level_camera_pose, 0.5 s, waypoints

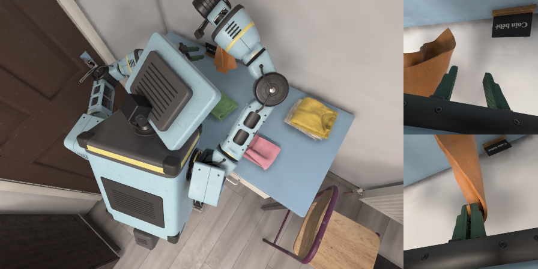R 41 529 671, 29 80 52, -76 -14 63, 3. L -90 723 746, 81 39 44, -44 -11 89, 44. Base. Camera 1746, -10 92 38, 99 10 0
R510632418529580552424486563003 L478681436581539544456489589044 B500500500

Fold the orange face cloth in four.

R511632419534580549448472581005 L482685428584527546453495588044
